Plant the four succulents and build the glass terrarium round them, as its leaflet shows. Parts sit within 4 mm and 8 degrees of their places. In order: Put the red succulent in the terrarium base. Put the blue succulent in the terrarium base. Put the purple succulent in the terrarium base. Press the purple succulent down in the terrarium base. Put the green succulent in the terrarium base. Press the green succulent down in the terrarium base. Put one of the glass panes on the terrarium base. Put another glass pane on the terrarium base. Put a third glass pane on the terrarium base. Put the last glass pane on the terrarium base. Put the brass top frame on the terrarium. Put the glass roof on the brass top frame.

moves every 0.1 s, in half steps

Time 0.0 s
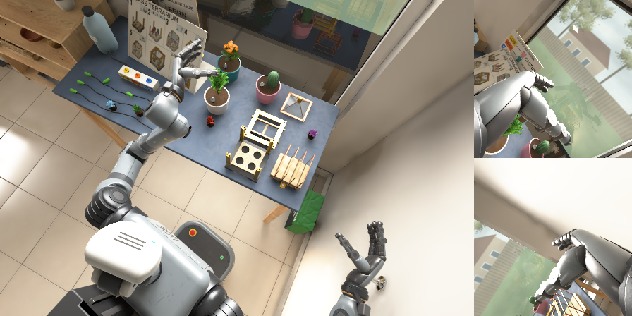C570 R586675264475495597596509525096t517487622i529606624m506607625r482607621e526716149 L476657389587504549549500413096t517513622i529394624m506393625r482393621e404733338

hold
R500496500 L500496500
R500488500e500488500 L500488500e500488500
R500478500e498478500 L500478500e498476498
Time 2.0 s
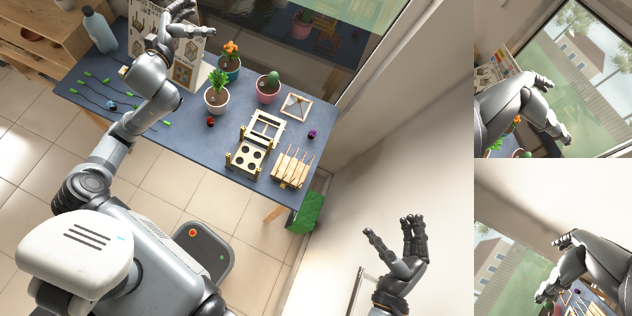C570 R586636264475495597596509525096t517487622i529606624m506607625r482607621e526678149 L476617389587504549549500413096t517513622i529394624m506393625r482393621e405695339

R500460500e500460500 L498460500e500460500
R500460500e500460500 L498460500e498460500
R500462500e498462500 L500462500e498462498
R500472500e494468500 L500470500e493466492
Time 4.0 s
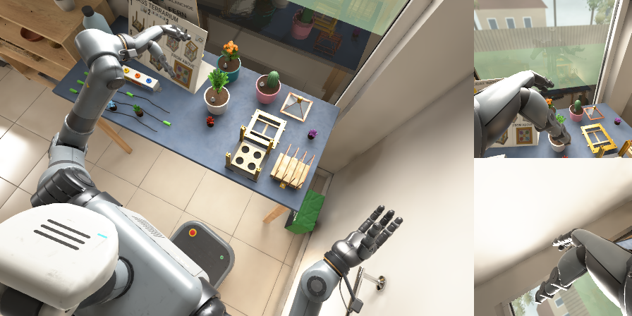C570 R590650267539430559572564528096t517487622i529606623m506607625r482607621e516686156 L456652384559581501465526410096t517513622i529394623m506393625r482393621e372685324

R511574483555512577500 L439608490542568557500
R506582496553508579500 L434610496542568557500
R499586508549502581500 L432612500542568553500
R490588525544492585500 L432612498545570541500e468510446
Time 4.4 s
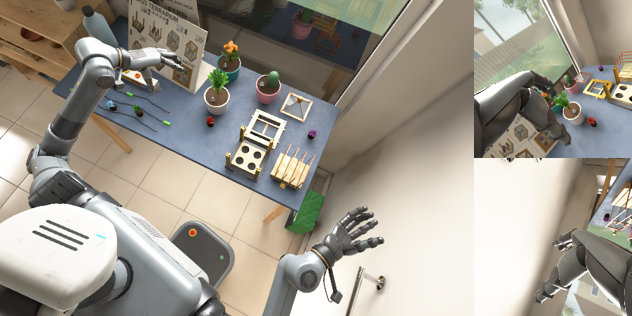C570 R592669266579448533528578555096t517487622i529606623m506607625r482607621e509695163 L441676384524597509417525449096t517513622i529394623m506393625r482393621e361683314

R480588535538486588500 L437602494546568525500
R472578536534486588500e522496501 L453570493539550511500
R466566534534490588500 L472536494526528502500
R470554530538498588500 L488514495512512499500
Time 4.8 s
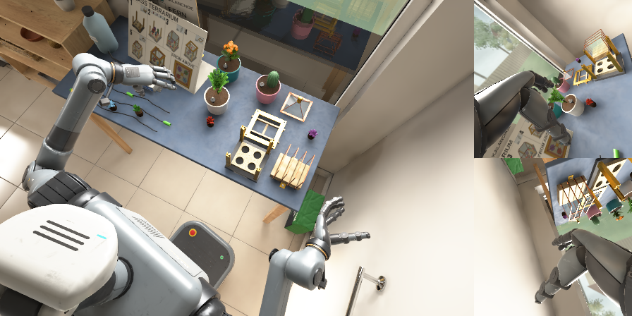C570 R586687274594497533475560576096t517487622i529606623m506607625r482607621e511695165 L431689383523594525405527484096t517513622i529394623m506393625r482393621e357688302

R482544525540510586500 L498504500
R495532522540522584500e494540557
R503524522539530582500e489548575
R508518524539534580500
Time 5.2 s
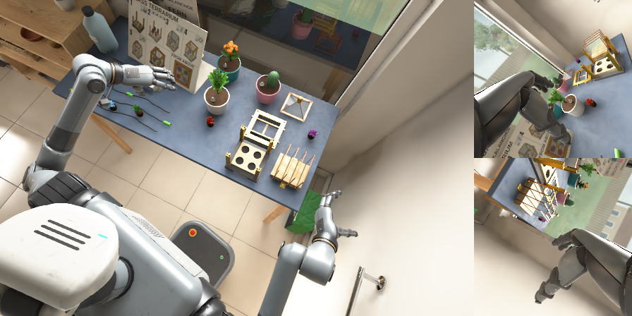C570 R585695278586546524467514593096t517487622i529606623m506607625r482607621e511703175 L432690383523594525405527485096t517513622i529394623m506393625r482393621e357688302

R508512526537536582500
R508502524534534584500
R507492518532532584500
R507474508528530586500e528512586
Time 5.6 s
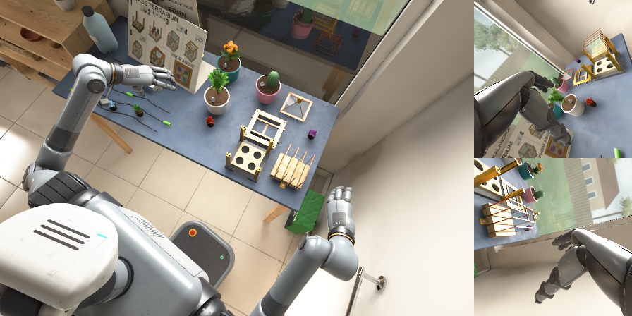C570 R585696283549584523495476597096t517487622i529606623m506607625r482607621e513709193 L432690383523594525405527485096t517513622i529394623m506393625r482393621e357688302

R506460500523526583500
R502458494514516563500
R499468492509510540500
R498482496503504518500 L500500498
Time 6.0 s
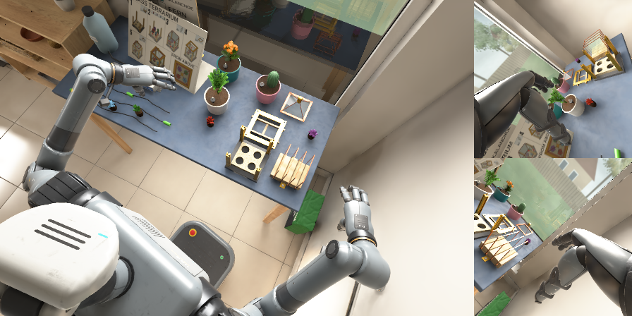C570 R584689282515594529517468593096t517487622i529606623m506607625r482607621e520709206 L432690383523594525405527485096t517513622i529394623m506393625r482393621e357688302

hold
hold
hold
R502500500
Lr500502501
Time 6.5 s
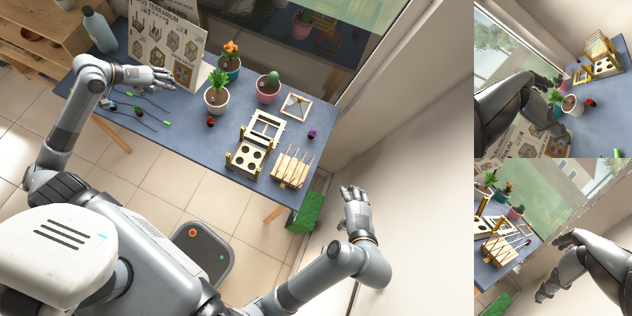C570 R584689282514595529517469593096t517487622i529606623m506607625r482607621e521709206 L432690383523594525405527485096t517513622i529394623m506393625r482393621e357688302

Lr502525501
Lr505555485
Lr505561459
Lr503541446
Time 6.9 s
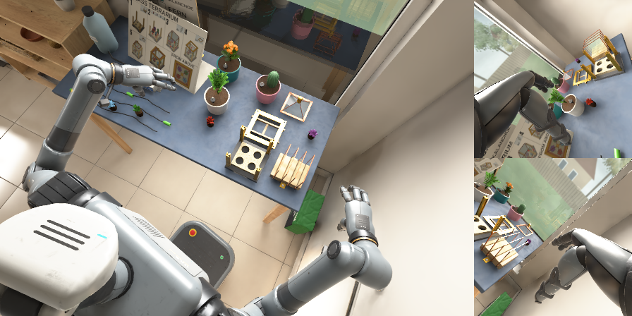C570 R584689282514595529517469593096t517487622i529606623m506607625r482607621e521709206 L432690383523594525405527485096t517513622i529394623m506393625r487454596e357688302

hold
Lr500502482
Lr500500495
L496502500500498500500t500497501i500503501m500503500
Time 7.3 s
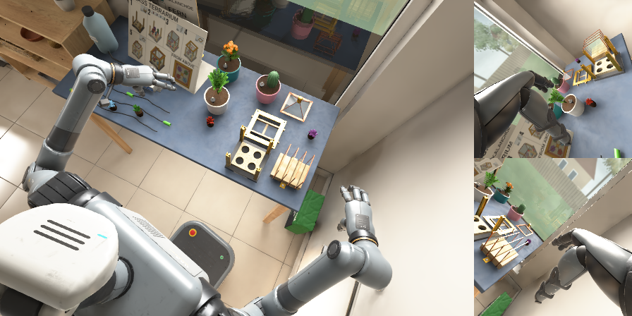C570 R584689282514595529517469593096t517487622i529606623m506607625r482607621e521709206 L432690383523594525405527485096t517513622i529394623m506393625r487460568e357688302

L478516505500494504500t500492502i499508501m500509500
L455532513501488508500t500488502i499511501m500512500
L429550523505480510500t500490501i499512500m500512500
L410564528507472514500t500488500i499511500m500512500
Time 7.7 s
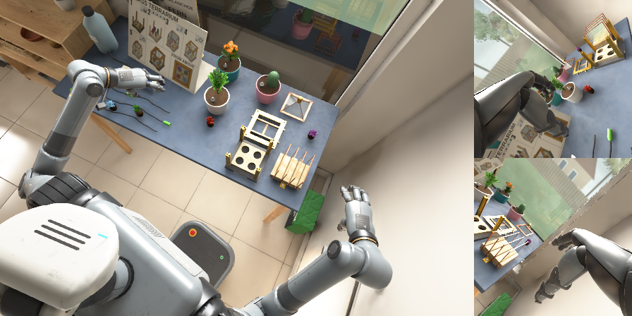C570 R584689282514595529517469593096t517487622i529606623m506607625r482607621e521709206 L420698387514595529406522474078t517501624i528407625m506406625r487460567e356689296

L398572531511470515500t500490500i499512500m500512500
L394574533513470513500t500490500i499511500m500512500
L394576533509470509500t500491500i500505500m500505500
R500500500 L392578535504470506500t500497500i500504500m500505500
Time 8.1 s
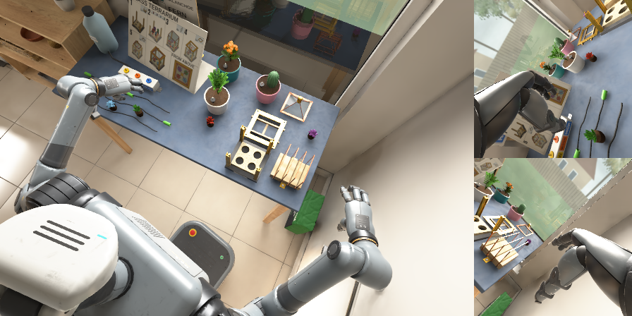C570 R584689282514595529517469593096t517487622i529606623m506607625r482607621e521709206 L396714394499593537412517455055t517489624i527418625m506418625r487460567e355691285

L392576537496470500500t500497500m500502500
L390576539486468497500t500502500i500501500m500501500
L390574541473468492500t500494499i500503499m500503499r500500499
L390572541465468490500t500499500i500501500m500501500
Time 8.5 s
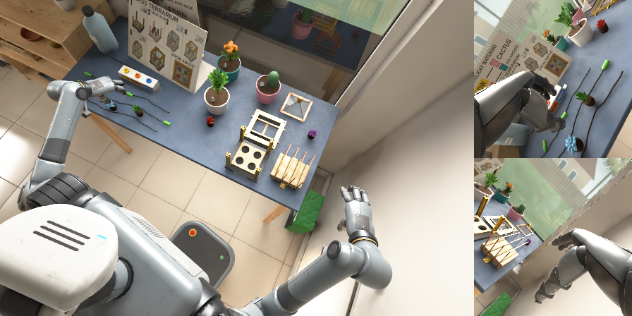C570 R584689282514595529517469593096t517487622i529606623m506607625r482607621e521709206 L372730402496597523426512434050t517487624i526421624m506420624r487460567e356691288

L400570539463470490500t500496500i500502500m500503500
L414564534467474490500t499500500i500499500m500499500
L441552522478482493500i500499500m500499500r500500501
L467538512488490499500t500501500
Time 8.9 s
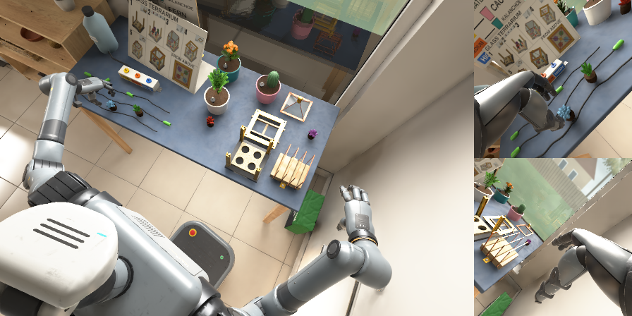C570 R584689283515595529517469593096t517487622i529606623m506607625r482607621e521709206 L357744407500600501438501422049t516486624i527421624m506420624r487460567e357687303

L486520505496496500500
hold
hold
hold
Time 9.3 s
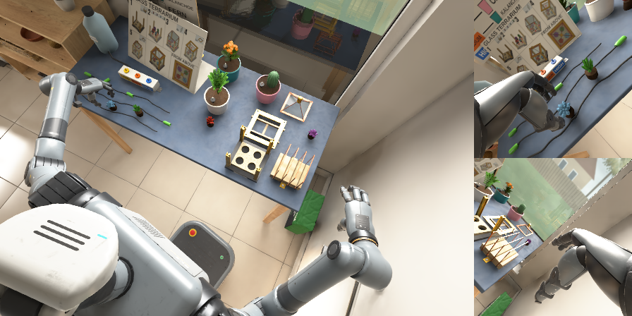C570 R584689282514595529517469593096t517487622i529606623m506607625r482607621e521709206 L356745408500600500439500421050t517487624i527420625m506420624r487460567e358687306

hold
L504508502
L506518504498500500500
L506528504
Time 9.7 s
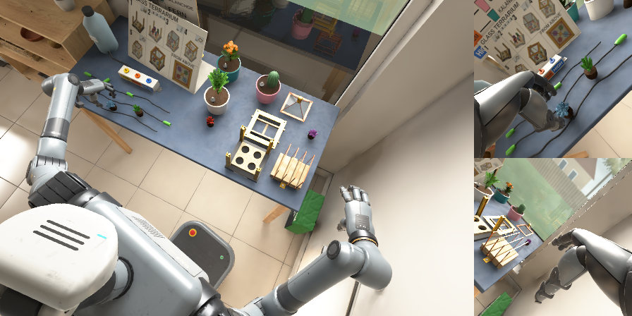C570 R584689282515595529517469593096t517487622i529606623m506607625r482607621e521709206 L356748408500600499439499421050t517487624i527420625m506420624r487460567e359687306

L504536504
L502540502
L500538500
L500528500
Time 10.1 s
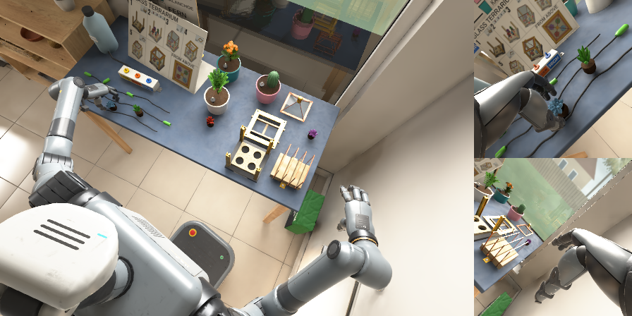C570 R584689282515595529517469593096t517487622i529606623m506607625r482607621e521709206 L357756408500600499439499421050t517487624i527420625m506420624r487460567e362689309

L500520498
L500510498
hold
hold
L500502500t500497500i500503500m500502500
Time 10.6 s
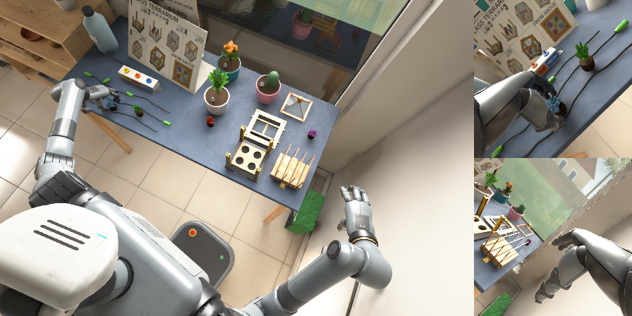C570 R584689282515595529517469593096t517487622i529606623m506607625r482607621e521709206 L357758408500600499439500421050t517487624i527420625m506420624r487460567e363689309

L500504500t500495500i500505500m500505500
Lt500495500
Lt500495500i500505500m500505500
Lt500496500i500505500m500505500
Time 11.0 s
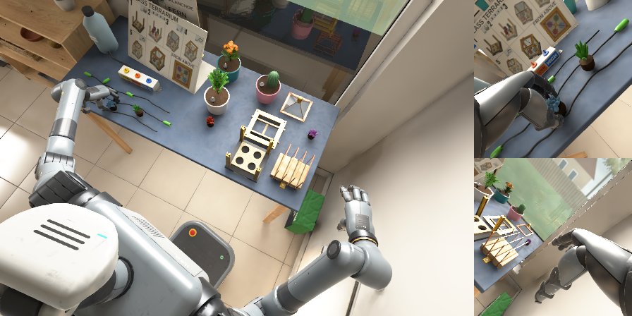C570 R584689282514595529517469593096t517487622i529606623m506607625r482607621e521709206 L357759408500600499439500421039t517481624i526426625m506426624r487460567e363689310

Lt500496500i500505500m500505500
Lt500496500i500505500m500505500
Lt500495500i500505500m500505500
Lt500495500i500504500m500505500
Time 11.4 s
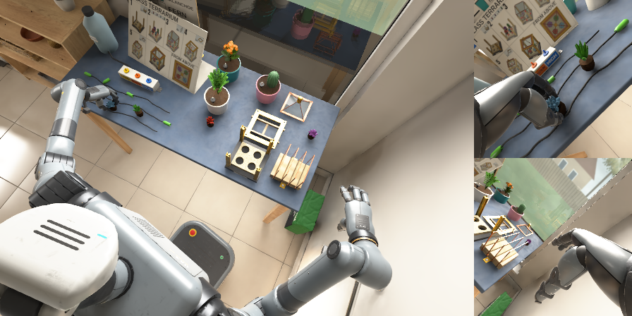C570 R584689282515595529517469593096t517487622i529606623m506607625r482607621e521709206 L357759408500600499439500421029t517477624i525431625m506432624r487460567e363689310

Lt500499500i500500501m500505500
L500496500i500499500m500502500
L504476498t500493498i500504499m500502499r500500499
L512450495500502500500t501486497i499507498m500504498r500500497
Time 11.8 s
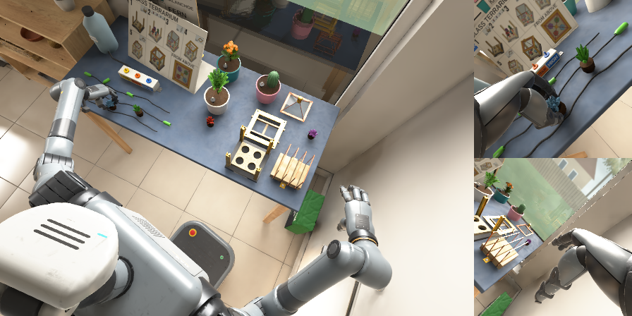C570 R584689282515595529517469593096t517487622i529606623m506607625r482607621e521709206 L357755408500600499439499421027t517476624i525432625m506433625r487460567e362689309

L531428488500506500500t500489498i500505499m500503499
L553418477500510500500t501490498i500506499m500504499r500500497
L570418469500514500500t501489497m500505498r500500497
L580426465500516500500t502487497i499508498m500506497r500500497
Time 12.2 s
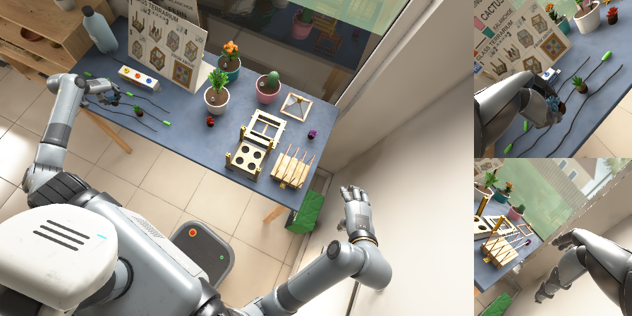C570 R584689282515595529517469593096t517487622i529606623m506607625r482607621e521709206 L369738403499600500432499426026t517475623i525432625m506433625r487459563e357688301

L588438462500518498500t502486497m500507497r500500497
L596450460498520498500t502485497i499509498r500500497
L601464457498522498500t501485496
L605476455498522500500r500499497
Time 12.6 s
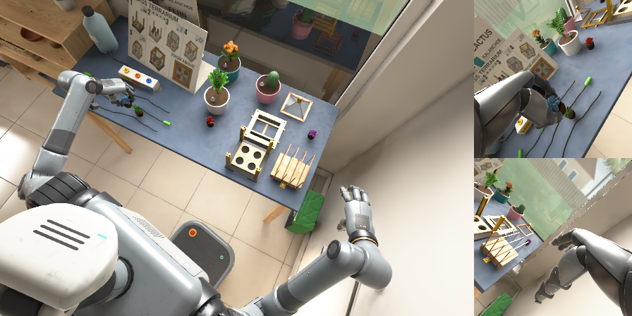C570 R584689282515595529517469593096t517487622i529606623m506607625r482607621e521709206 L390728394499600500422499437025t517475623i525432625m506434624r487459559e356689295

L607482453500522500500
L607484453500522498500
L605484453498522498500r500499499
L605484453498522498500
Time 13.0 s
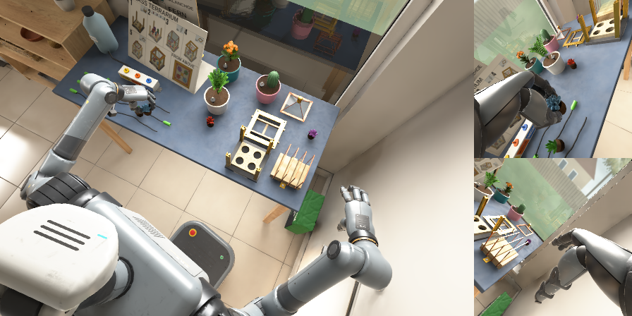C570 R584689282515595529517469593096t517487622i529606623m506607625r482607621e521709206 L413725384499600500413499450025t516474623i525431625m506435624r487458557e357691294

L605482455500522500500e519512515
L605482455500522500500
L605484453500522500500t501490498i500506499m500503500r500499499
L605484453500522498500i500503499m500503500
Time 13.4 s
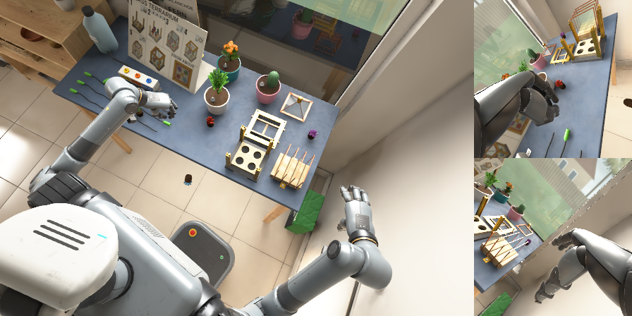C570 R584689282515595529517469593096t517487622i529606623m506607625r482607621e521708206 L436721374499600500406499465002t518459620i525441623m506440622r486457557e361693299

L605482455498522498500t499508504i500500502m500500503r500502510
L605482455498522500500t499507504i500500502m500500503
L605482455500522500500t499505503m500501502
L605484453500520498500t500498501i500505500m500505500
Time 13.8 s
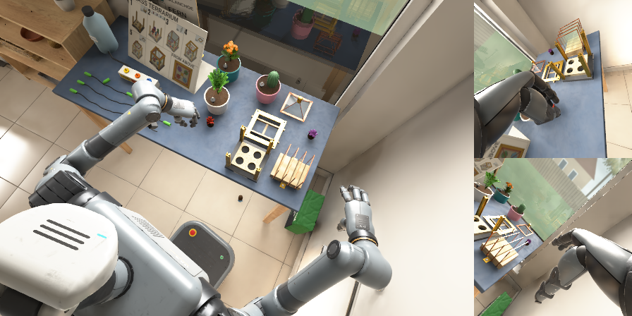C570 R584689282515595529517469593096t517487622i529606623m506607625r482607621e521709206 L459717364499600500402499481007t517465623i525441625m506441625r487460567e368694308

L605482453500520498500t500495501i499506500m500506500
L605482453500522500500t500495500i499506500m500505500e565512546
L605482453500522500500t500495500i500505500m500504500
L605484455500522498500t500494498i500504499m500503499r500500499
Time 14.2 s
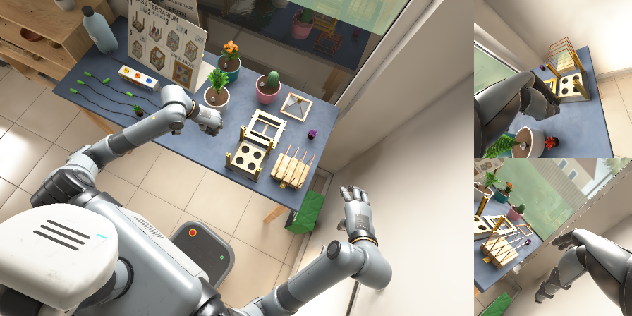C570 R584689282515595529517469593096t517487622i529606623m506607625r482607621e521709206 L482714354499600500400499497000t517460624i524447625m506448625r487459567e382696318

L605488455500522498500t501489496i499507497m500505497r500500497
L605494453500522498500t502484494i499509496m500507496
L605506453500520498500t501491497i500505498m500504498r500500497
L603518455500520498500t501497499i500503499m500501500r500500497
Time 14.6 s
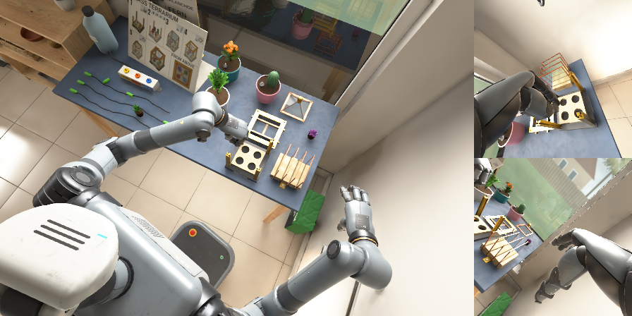C570 R584689282515595529517469593096t517487622i529606623m506607625r482607621e521709206 L504714343499600499401499513000t516457623i524448625m506450623r487459563e400696326

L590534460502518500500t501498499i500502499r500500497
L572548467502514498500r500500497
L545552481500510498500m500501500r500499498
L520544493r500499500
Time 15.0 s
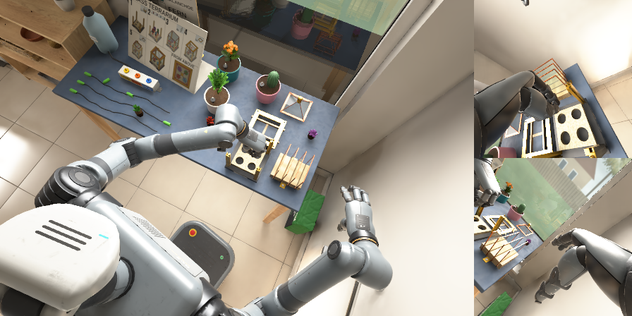C570 R584689282514595529517469593096t517487622i529606623m506607625r482607621e521709206 L518723337499600500403499523000t517459623i524448625m506449624r487459560e412696326

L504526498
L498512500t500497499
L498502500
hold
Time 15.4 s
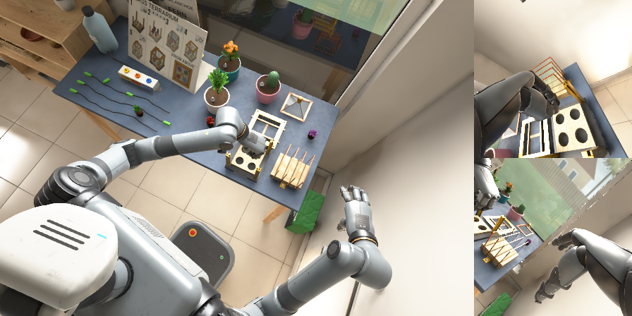C570 R584689282515595529517469593096t517487622i529606623m506607625r482607621e521709206 L518726337500600500403500523000t516459623i524448625m506449624r487458561e412697325

hold
hold
hold
L488476505500498498500t501500500i500499500m500498500
L471454510502494496500t500511501i501489501m500489501r500501503
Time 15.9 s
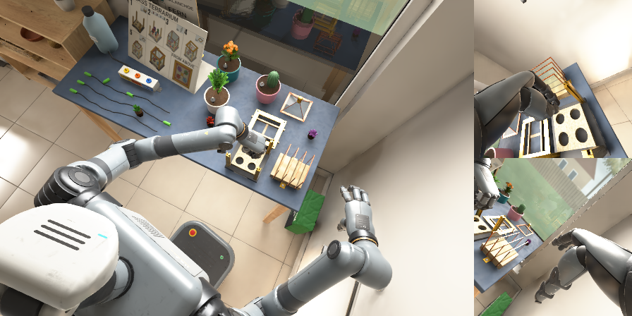C570 R584689282514595529517469593096t517487622i529606623m506607625r482607621e521709206 L517724338500600500402500522000t516459623i524447625m506449624r487458561e411697325

L437454522503486490500t500524501i502479502m500478501r500501505e437510484
L404468532507480482500t500527500i502478500m500475500r500501505e399518462
L378482542513476477500t500519500i501487499m500481500e368516440
L367494547514472475500i501490498m500489499e358508419
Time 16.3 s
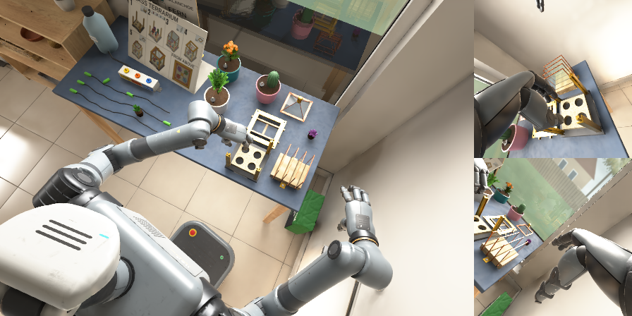C570 R584689282514595529517469593096t517487622i529606623m506607625r482607621e521709206 L499716345512599507401511509042t517483624i526426625m506424625r487460566e391699318

L363502547517472479500e365496405
L365506547519472483500m500498500e381486398
L367506549517472489500i500498500e399478398
L367506549516472495500e420472405
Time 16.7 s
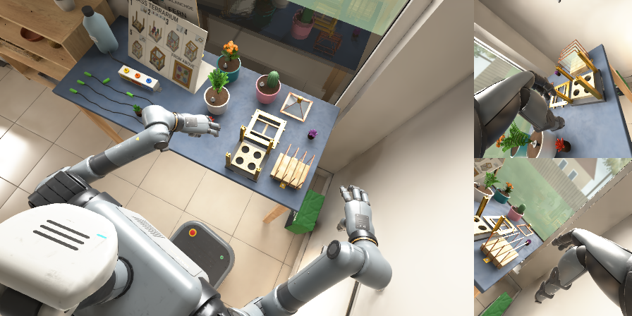C570 R584689282514595529517469593096t517487622i529606623m506607625r482607621e521709207 L471716356522595523404525490050t516486624i527420624m506420625r487460566e365697297

L365504551510470499500e436470416
L365504553504468502500e451470429
L367504553498468504500e462472444
L365504555494468504500
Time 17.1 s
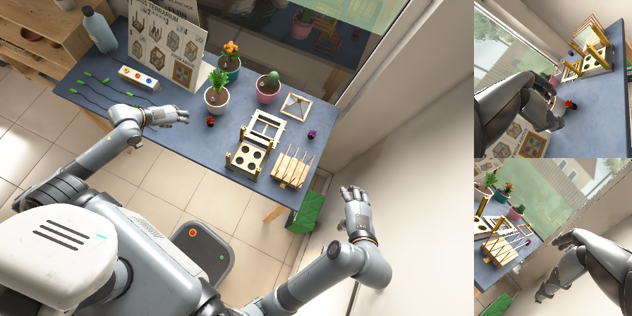C570 R584689282514595529517469593096t517487622i529606623m506607625r482607621e521709206 L442716367516594531408525470050t516486624i527420624m506420625r487460566e354690282

L365504555488466501500
L365502555484468497500
L365502555483468491500
L367500555485470487500e491490493
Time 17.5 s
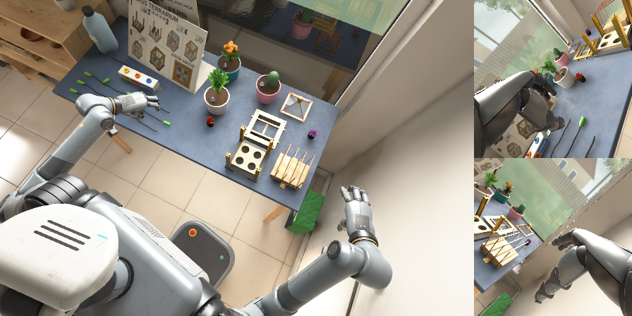C570 R584689282514595529517469593096t517487622i529606623m506607625r482607621e521709206 L413717378512596524418523447050t516486624i527420624m506420625r487460566e349685277

L373502550487472487500
L387502543491474489500
L414500534495480490500
L443500522498486494500
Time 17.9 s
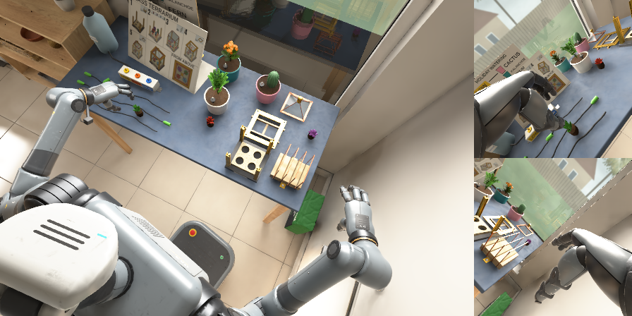C570 R584689282514595529517469593096t517487622i529606623m506607625r482607621e521709207 L389718387517597519432526431050t516486624i527420624m506420625r487460566e348684277

L473500512
hold
hold
hold
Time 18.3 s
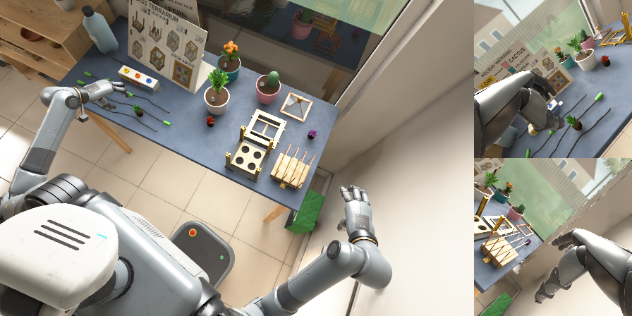C570 R584689282514595529517469593096t517487622i529606623m506607625r482607621e521709206 L386718389517597519434526429050t516486624i527420624m506420625r487460566e348684278

L500500498
hold
hold
hold
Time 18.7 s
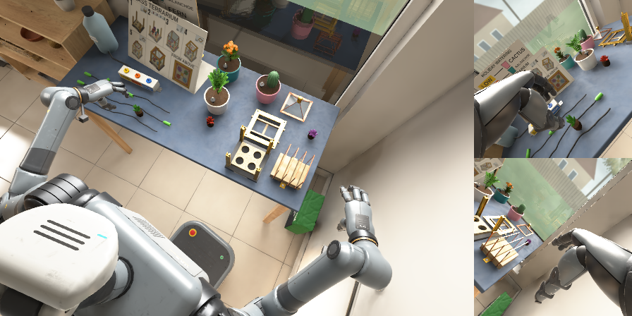C570 R584689282515595529517469593096t517487622i529606623m506607625r482607621e521709206 L386718389517597520434526429050t516486624i527420624m506420625r487460566e348684277

L489506481497498510500
L477514461495496522500
L468520444494494534500
L462524432491492543500
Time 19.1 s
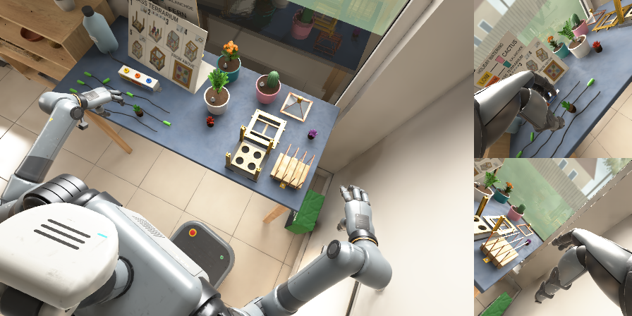C570 R584689282515595529517469593096t517487622i529606623m506607625r482607621e521709206 L380721380498599516433511426050t516486624i527420624m506420625r487460566e346681271

L459526429489490545500
L459528429489488545500
L457528429489486545500
L457530429489484545500
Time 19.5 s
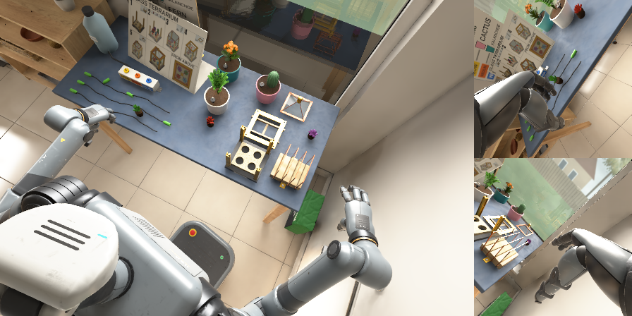C570 R584689282515595529517469593096t517487622i529606623m506607625r482607621e521709206 L369726364464593507442484420050t516486624i527420624m506420625r487460566e344676260

L457530431491482545500
L462528434491482541500e524516462
L471522448492484533500e532532468
L480516465493488522500e525524480
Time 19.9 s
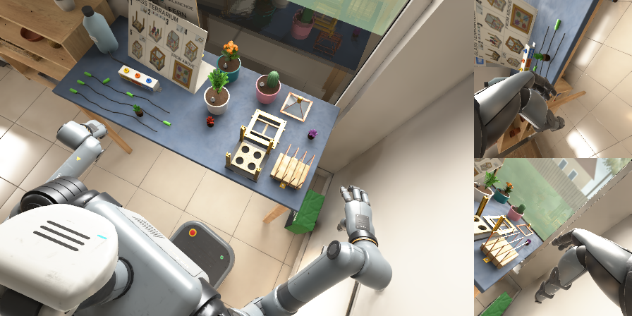C570 R584689282514595529517469593096t517487622i529606623m506607625r482607621e521709206 L361731351441581496460466415050t516486624i527420624m506420625r487460566e349678252

L489508483497494512500
hold
hold
L500502500
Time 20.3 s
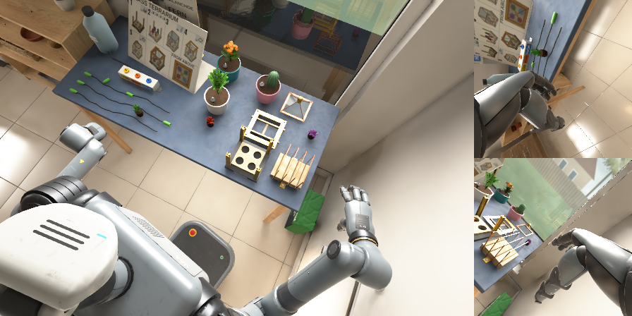C570 R584689282515595529517469593096t517487622i529606623m506607625r482607621e521708206 L360731350438579494462464415050t516486624i527420624m506420625r487460566e350679250

hold
hold
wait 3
L500500502
hold
